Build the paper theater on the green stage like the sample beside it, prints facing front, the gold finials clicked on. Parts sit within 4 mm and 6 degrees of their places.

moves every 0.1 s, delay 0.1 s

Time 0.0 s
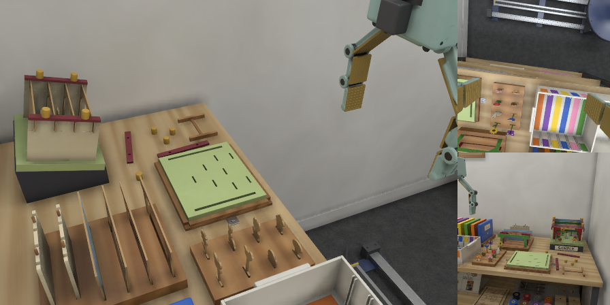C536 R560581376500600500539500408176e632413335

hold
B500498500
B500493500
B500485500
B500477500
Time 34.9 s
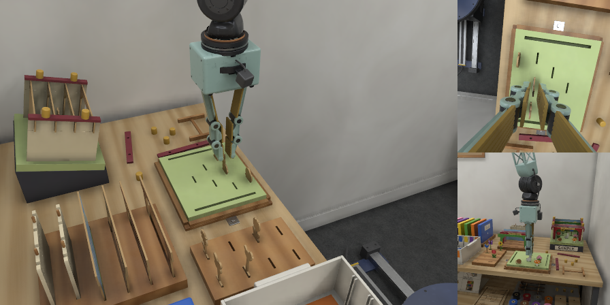C536 R499630441500600500408500461015e548440429

R507483477
R512488465
R513493455
R515496451
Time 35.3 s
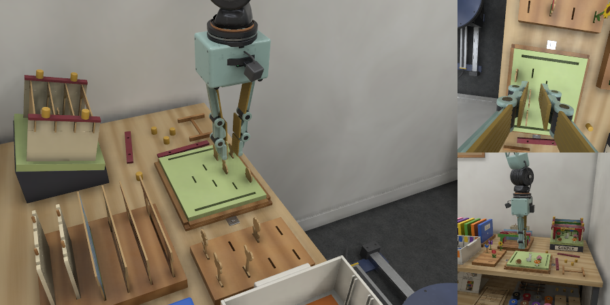C536 R503623429499600501408499461022e552432422

R515498449
R515500449
R515504450
R515507453
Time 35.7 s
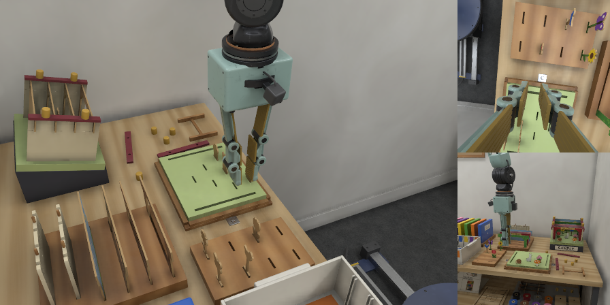C536 R509622407499600501408500461022e553428406

R512511461
R509516472
R504524486
R501528496
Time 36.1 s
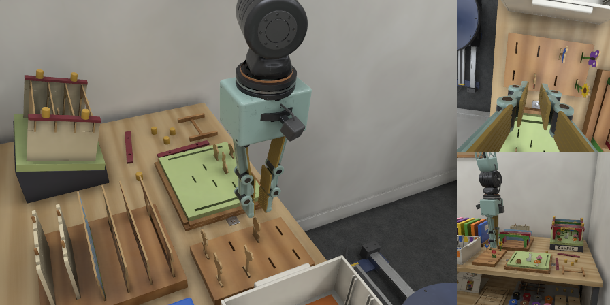C536 R514628391499600502408500461022e552430393

R500526500
R500519500
R500510500
hold
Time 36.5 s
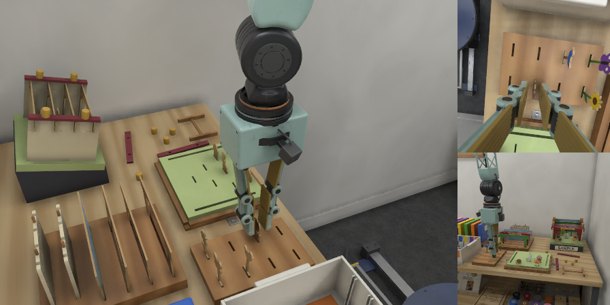C536 R514638391500600501408500461022e545439392

hold
hold
R500500500500500500478
hold
hold
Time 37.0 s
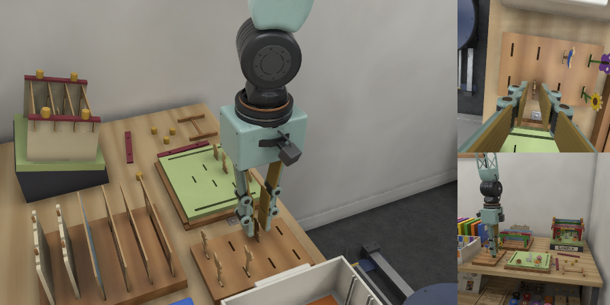C536 R514638391500600500408500461022e545440392

hold
hold
hold
R500499500
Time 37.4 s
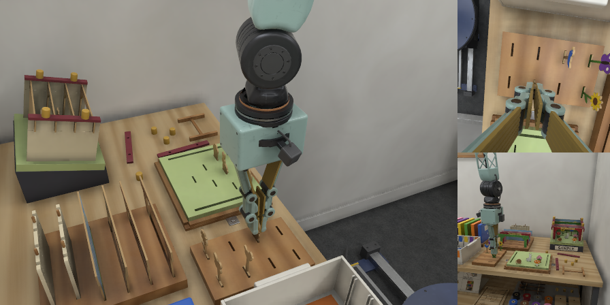C536 R514638391500600500408500461002e545440392

R500493500
R500485501
R499479506
R497478514
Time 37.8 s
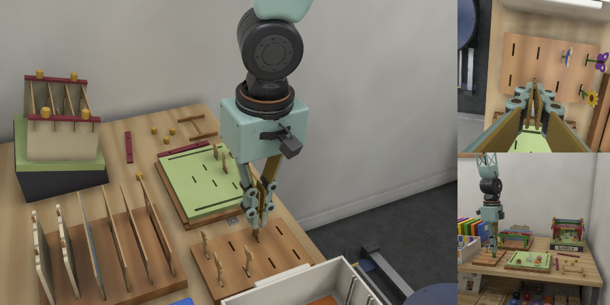C536 R514634392499600500408500461002e547437393

R493482528
R489487541
R487493550
R487497552
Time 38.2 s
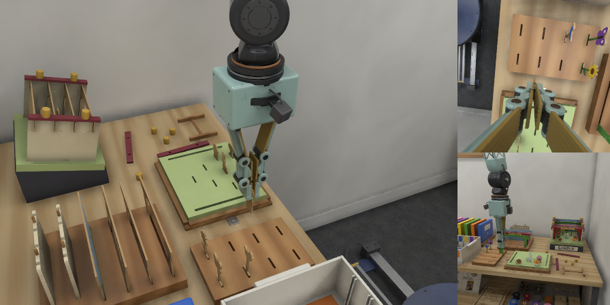C536 R510627405500600499408500461002e551431402

R487502548
R490506540
R493509529
R496511518
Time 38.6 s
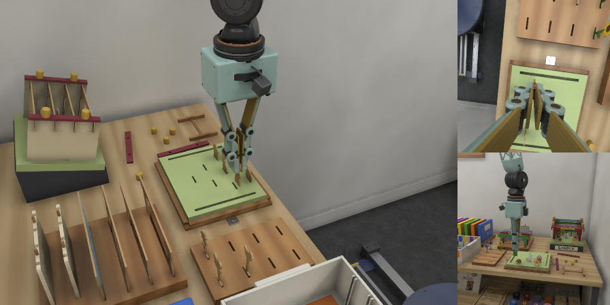C536 R506627423501600498408500461002e550434418

R498512508
R500510502
R500506500
hold
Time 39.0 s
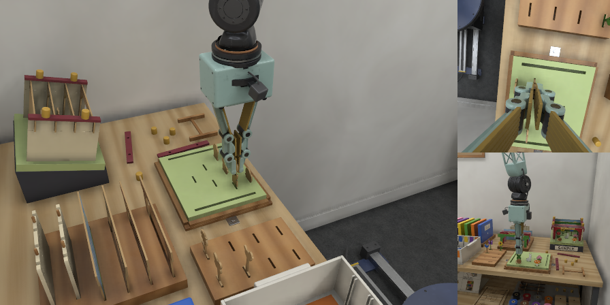C536 R505632428500600500408500461002e548438421

hold
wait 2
R500502500
R500503500
R500505500
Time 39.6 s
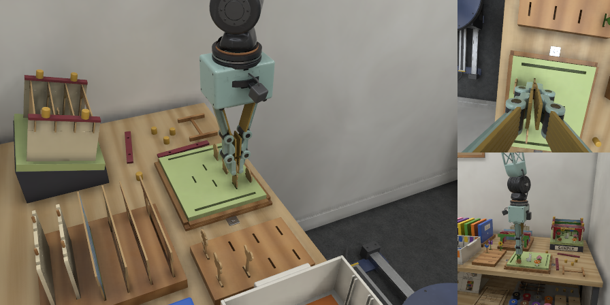C536 R505632428500600500408500461002e547438421

R500505499
R500505500
R500505500
R500505500
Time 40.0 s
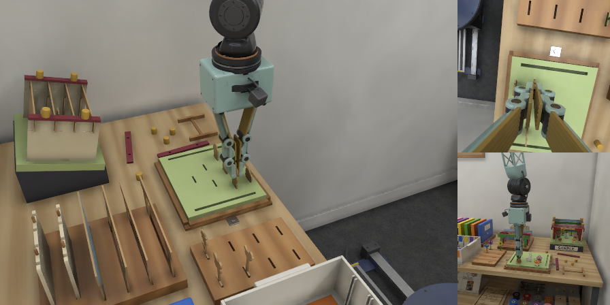C536 R505635428500600500408500461002e546440421

R500504500499500500510
R500501500499500500509
R500500500
hold
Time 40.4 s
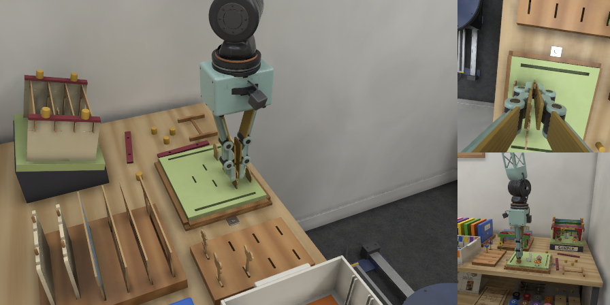C536 R505636428500600499408500461012e545441422

hold
hold
hold
hold
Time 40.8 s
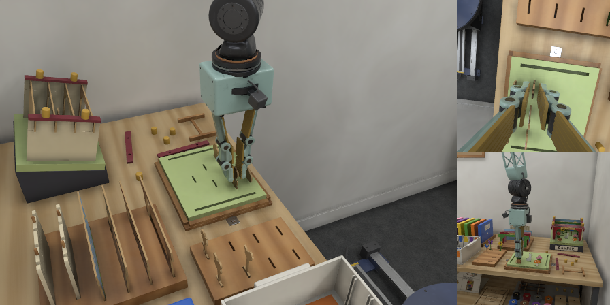C536 R505636428500600499408500461015e545441422

hold
hold
R500489500
R500478500
R501473497
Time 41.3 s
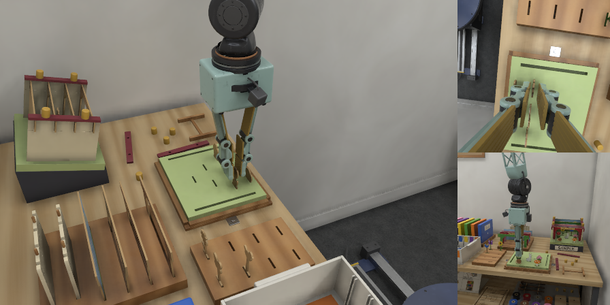C536 R504633428500600499408500461015e546440421

R501476492500500500507
R501481480
R502485468
R502491458
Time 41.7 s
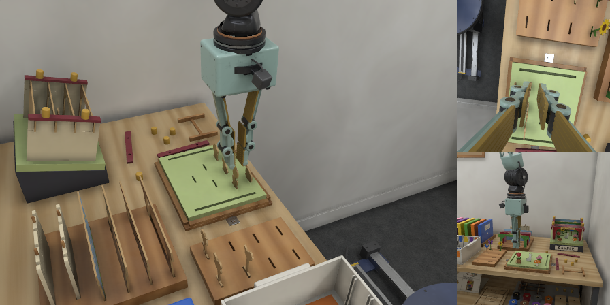C536 R505623422499600499408499461020e552431417

R503494452
R504496450
R503498449
R503499450
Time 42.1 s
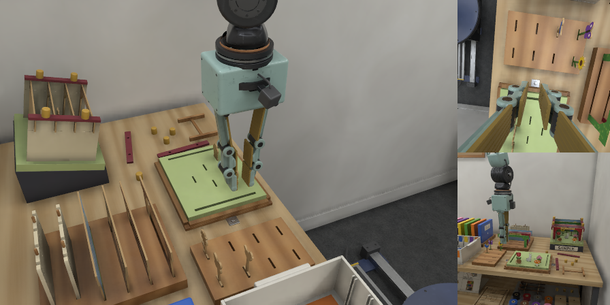C536 R507621401500600501408500461022e554428402

R504501450
R504503452
R503506456
R502511465
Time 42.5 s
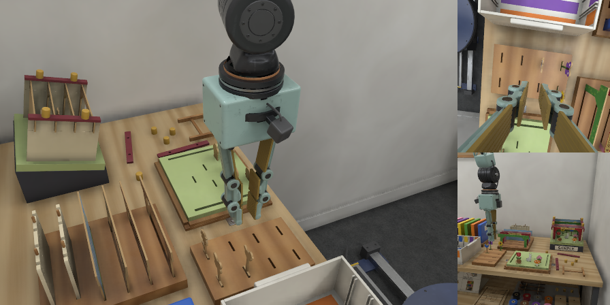C536 R508621380500600501408500461022e554428386

R501516476
R500523488
R500526497
R500524501
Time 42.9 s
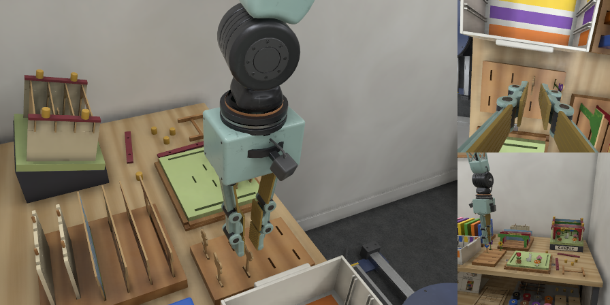C536 R509629371500600501408500461022e551433377

R500518501
R500510500
hold
hold
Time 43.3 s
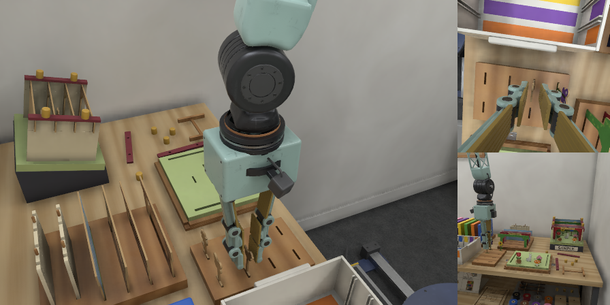C536 R509636371500600500408500461022e546440377

hold
hold
R500500500500500500478
R500500500
hold
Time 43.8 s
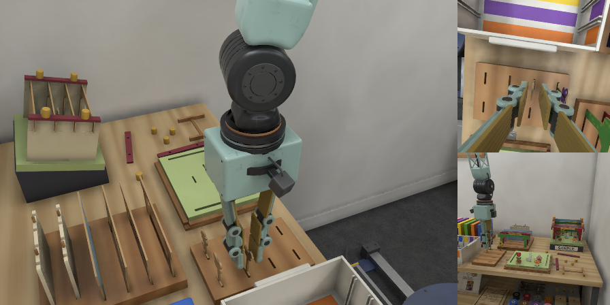C536 R509636371500600499408500461022e546440377

hold
hold
hold
hold
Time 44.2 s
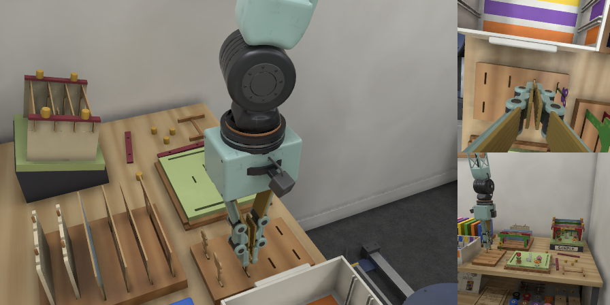C536 R509636371500600499408500461002e546440377

hold
R500496500
R500490500
R500484503
R498480507
R495481516
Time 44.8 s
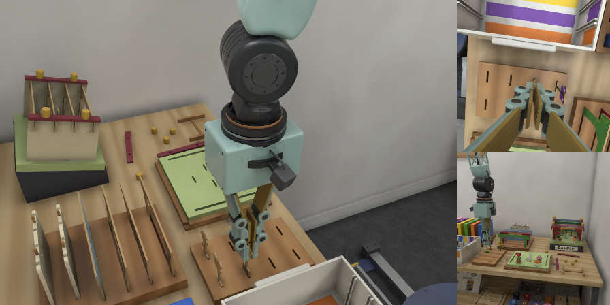C536 R509632371499600499408499461002e549436378

R492485528
R489490538
R487494545
R486496548
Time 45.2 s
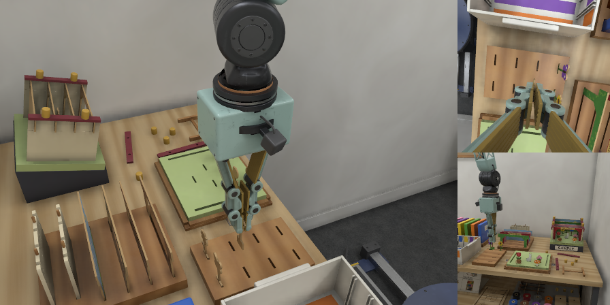C536 R505625382500600499408499461002e551432388

R486498550
R486499550
R486500549
R486499549
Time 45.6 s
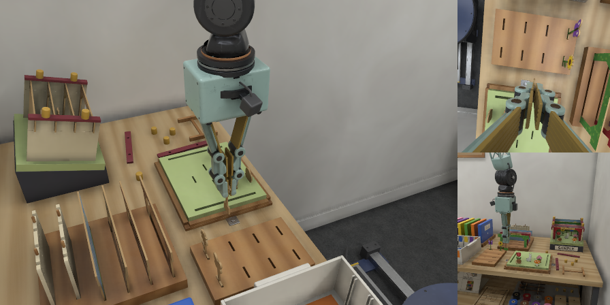C536 R499624404500600498408500461002e550433404

R486499549
R486500549
R486501548
R487503544
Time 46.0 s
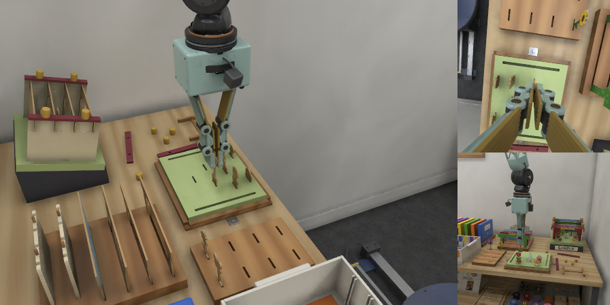C536 R493623425501600498408500461002e549436418

R490506538
R492509528
R494510518
R497510509
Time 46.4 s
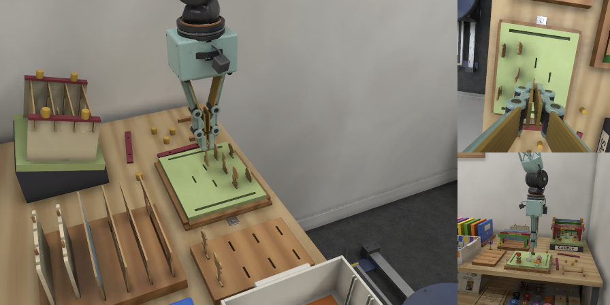C536 R488626442501600498408500461002e547440430

R499510503
R500506500
R500503500
hold
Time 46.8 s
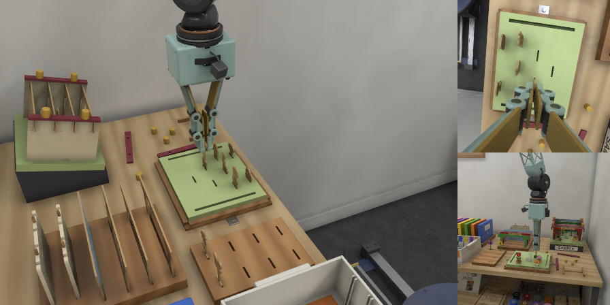C536 R487630444500600499408500461002e546443431

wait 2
R500500499
R500502499
R500503499501500500500
R500505500
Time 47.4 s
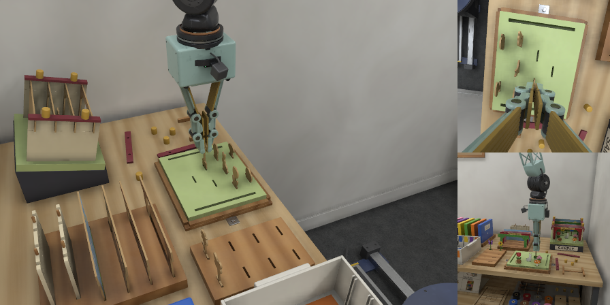C536 R487630444500600499408500461002e545444431

R500505500
R500506500
R500505500
R500505500
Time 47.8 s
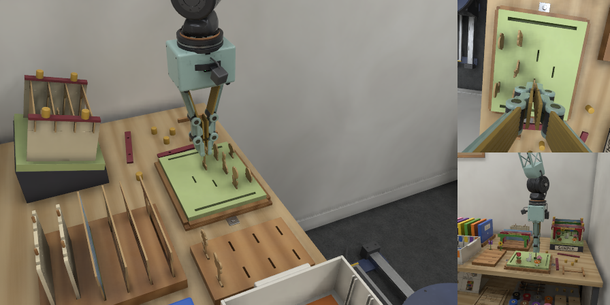C536 R487632444500600500408500461002e544445431

R500503500500500500510
R500501500500500500509
R500500500
hold
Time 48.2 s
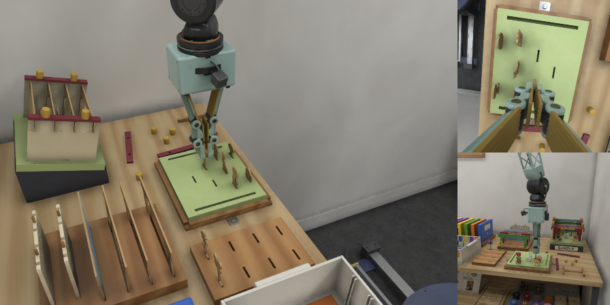C536 R487634444500600500408500461008e544446431

hold
hold
hold
hold
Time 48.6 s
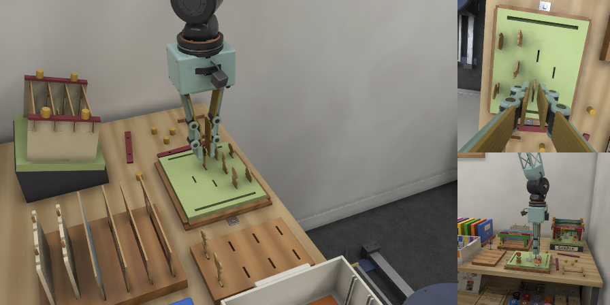C536 R487634444500600500408500461015e544446431

hold
hold
hold
R500488500
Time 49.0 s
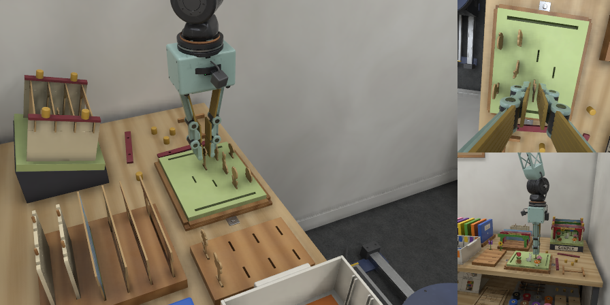C536 R487634444500600500408500461015e544446431

R500477499
R500472495
R500476489500500499507
R501482476
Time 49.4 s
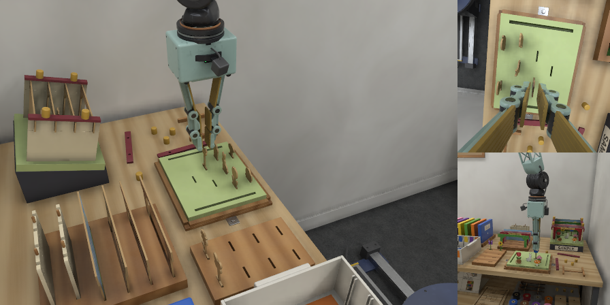C536 R487627444499600500408500461015e547440429

R502488464
R502493454
R502496449
R502498447499500500500
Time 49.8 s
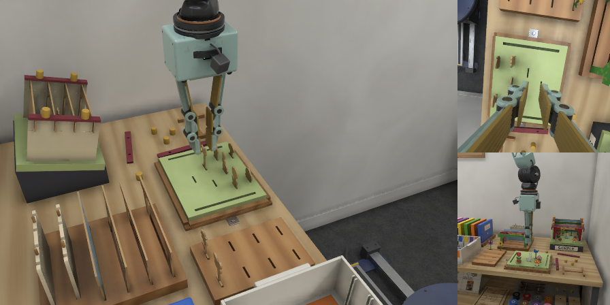C536 R488620429500600501408500461022e549435419

R502500447
R502500447
R502501447
R503503448
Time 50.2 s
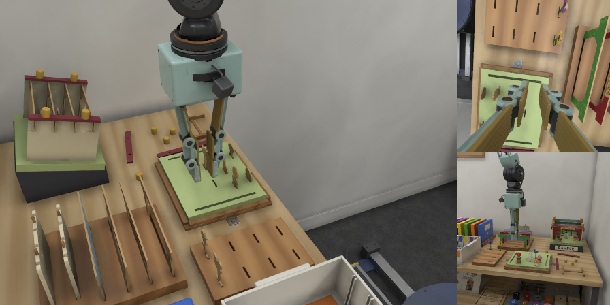C536 R489619406500600501408500461022e549433403

R503506451
R502511460
R501516471
R500523485
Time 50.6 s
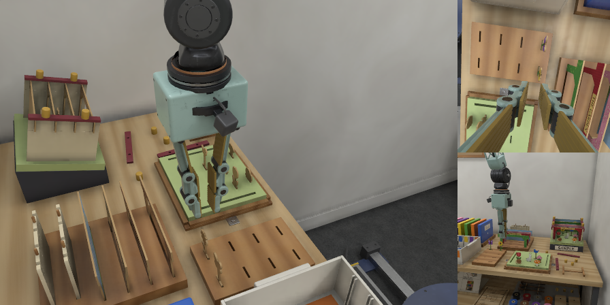C536 R490622385500600501408501461022e548435389

R499528496
R500526501
R500519501
R500509500
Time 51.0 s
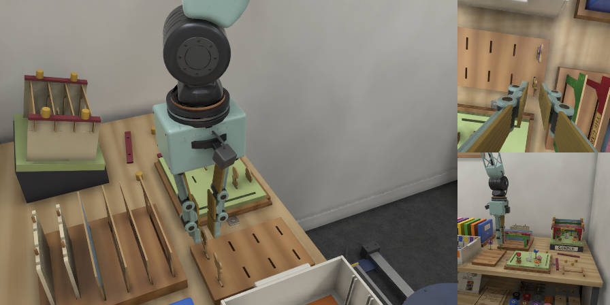C536 R490633381501600501408501461022e543443386

hold
R501500500
hold
hold
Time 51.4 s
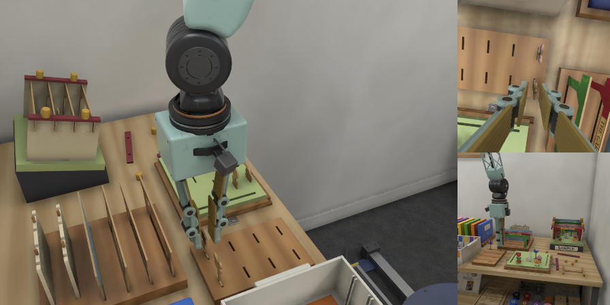C536 R490635381500600500408500461022e542444386

hold
R500500500500500500478
hold
hold
hold
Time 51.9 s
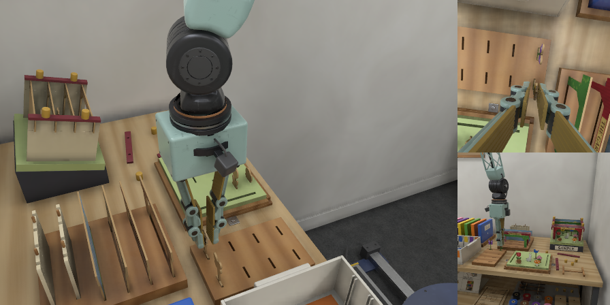C536 R490635381500600500408500461008e542444386

hold
hold
R500496500
R500489500
R500482504
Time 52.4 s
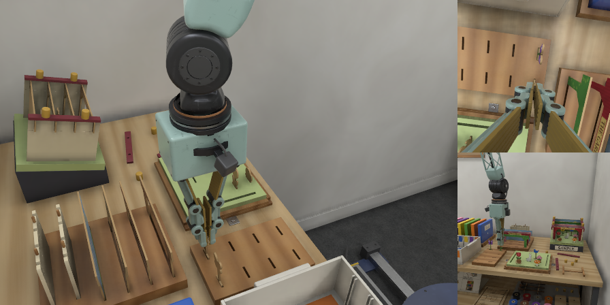C536 R490635381500600500408500461002e542444386

R500479510
R501481521
R502485534
R503490545
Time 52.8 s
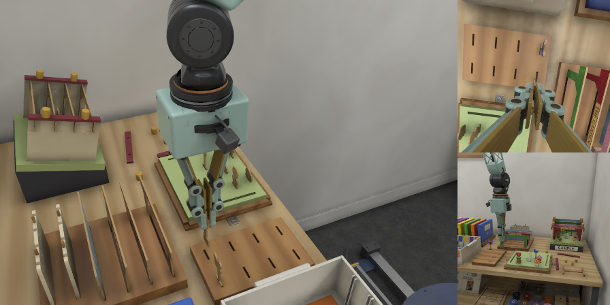C536 R491626386500600500408500461002e546438390

R504494552
R503497555
R503499555
R504501551
